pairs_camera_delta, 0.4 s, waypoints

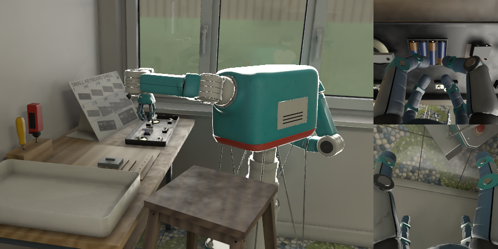R 424 232 1839, -3 97 25, -73 -20 66, 126, tips 0 -73 123, 72 0 123, 0 72 123, -72 0 123. L -200 -33 1780, -2 96 29, -62 -24 75, 28, tips 0 21 123, 21 0 123, 0 -20 123, -20 0 123. Base. Camera 1291, 3 -96 -29

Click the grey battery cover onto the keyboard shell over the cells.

R: position x=+0 y=+0 z=+0 | L: position x=-32 y=+32 z=-152 rotation rx=+0.1 ry=+0.5 rz=+0.2 grip=+2 thumb thumb_x=+0 thumb_y=+0 thumb_z=+0 index index_x=+1 index_y=+0 index_z=+0 middle middle_x=+0 middle_y=-1 middle_z=+0 ring ring_x=-1 ring_y=+0 ring_z=+0 | base forward=+0 left=+0 turn_left=+0.0
